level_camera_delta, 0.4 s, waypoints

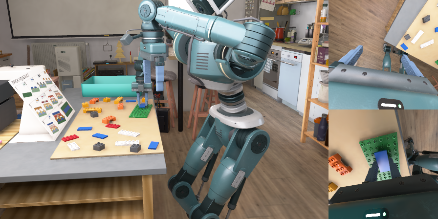R -127 447 1613, 0 100 -1, 100 0 -9, 31. L -37 184 895, -1 100 0, -34 -1 94, 110. Base. Camera 487, 0 29 96, 100 2 0

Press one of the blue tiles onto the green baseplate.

R499508499500500500469 L500500500 B500500500
